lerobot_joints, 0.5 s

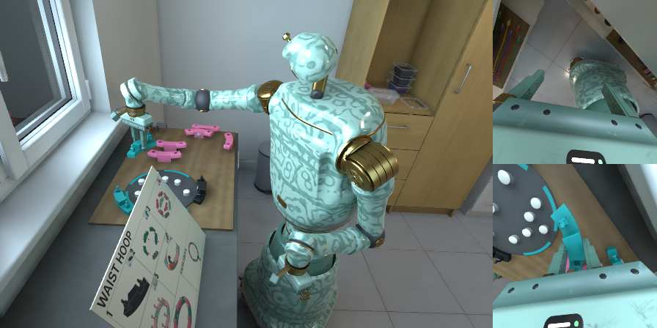R joints 70 53 -39 79 120 -139 32, 550 -443 913, 0 0 -100, 57 -82 0, 30. L joints -16 -1 -1 136 51 -138 52, 254 237 692, 0 0 -100, 0 -100 0, 110. Torso joints 251. Base. Camera 697 665 1533, -42 -73 -54, -89 45 8
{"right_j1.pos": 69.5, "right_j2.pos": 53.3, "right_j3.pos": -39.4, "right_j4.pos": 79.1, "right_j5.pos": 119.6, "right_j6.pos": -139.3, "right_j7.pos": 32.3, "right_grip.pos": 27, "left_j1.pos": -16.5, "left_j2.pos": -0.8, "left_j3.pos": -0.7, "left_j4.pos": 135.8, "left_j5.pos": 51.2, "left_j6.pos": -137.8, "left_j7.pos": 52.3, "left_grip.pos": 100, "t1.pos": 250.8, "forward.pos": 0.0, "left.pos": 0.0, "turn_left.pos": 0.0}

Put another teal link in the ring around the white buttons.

{"right_j1.pos": 68.3, "right_j2.pos": 42.5, "right_j3.pos": -38.5, "right_j4.pos": 71.2, "right_j5.pos": 107.4, "right_j6.pos": -134.0, "right_j7.pos": 34.3, "right_grip.pos": 0, "left_j1.pos": -16.5, "left_j2.pos": -0.6, "left_j3.pos": -0.7, "left_j4.pos": 135.6, "left_j5.pos": 51.2, "left_j6.pos": -137.5, "left_j7.pos": 52.1, "left_grip.pos": 100, "t1.pos": 251.8, "forward.pos": 0.0, "left.pos": 0.1, "turn_left.pos": 0.0}
